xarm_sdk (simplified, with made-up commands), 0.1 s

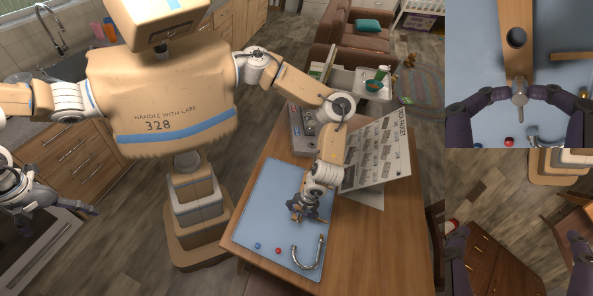R 296 -337 1163, 0 0 -100, 0 100 0, 126, tips 0 -74 146, 0 74 147. L 361 380 799, 0 0 -100, 72 70 0, 17, tips 0 18 129, 0 -16 130. Base. Camera 618 -26 1663, -62 20 -76, 33 94 -2
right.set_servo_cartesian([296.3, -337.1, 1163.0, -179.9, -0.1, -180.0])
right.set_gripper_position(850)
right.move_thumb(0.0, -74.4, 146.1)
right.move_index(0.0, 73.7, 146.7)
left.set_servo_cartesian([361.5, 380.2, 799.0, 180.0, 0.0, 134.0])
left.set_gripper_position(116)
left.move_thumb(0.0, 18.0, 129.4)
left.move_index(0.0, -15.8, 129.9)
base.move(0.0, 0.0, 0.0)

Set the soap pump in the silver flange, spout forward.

right.set_servo_cartesian([296.4, -337.6, 1163.0, -179.8, -0.1, -180.0])
right.move_index(0.0, 73.6, 146.8)
left.set_servo_cartesian([348.1, 391.0, 821.6, 180.0, 0.0, 131.0])
left.set_gripper_position(17)
left.move_thumb(0.0, 10.0, 125.0)
left.move_index(0.0, -2.5, 123.3)
